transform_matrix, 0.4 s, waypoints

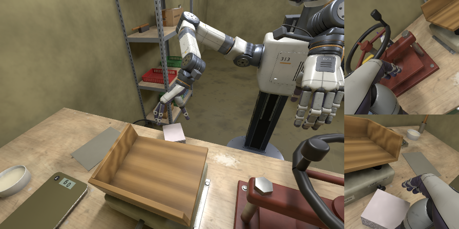R 580 -429 123, 28 19 -94, 56 -83 0, 96, tips 15 -12 123, 21 106 124, 4 106 125, -13 107 122, -28 104 102. L 563 -57 245, 0 0 -100, -100 0 0, 96, tips 15 12 123, 21 -106 124, 4 -106 125, -13 -107 122, -28 -104 102. Base. Camera 1003 -207 519, -70 -37 -61, -41 91 -8
right matrix: 0.782 0.555 0.284 0.580 0.522 -0.832 0.189 -0.429 0.342 0.000 -0.940 0.123; gripper: 0.096; thumb: 0.015 -0.012 0.123; index: 0.021 0.106 0.124; middle: 0.004 0.106 0.125; ring: -0.013 0.107 0.122; little: -0.028 0.104 0.102
left matrix: 0.000 -1.000 0.000 0.563 -1.000 0.000 0.000 -0.057 0.000 0.000 -1.000 0.245; gripper: 0.096; thumb: 0.015 0.012 0.123; index: 0.021 -0.106 0.124; middle: 0.004 -0.106 0.125; ring: -0.013 -0.107 0.122; little: -0.028 -0.104 0.102
base: 0.000 0.000 0.000

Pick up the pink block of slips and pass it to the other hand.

right matrix: 0.785 0.548 0.287 0.585 0.516 -0.836 0.186 -0.433 0.342 0.002 -0.940 0.051
left matrix: 0.000 -1.000 0.000 0.563 -1.000 0.000 0.000 -0.057 0.000 0.000 -1.000 0.246
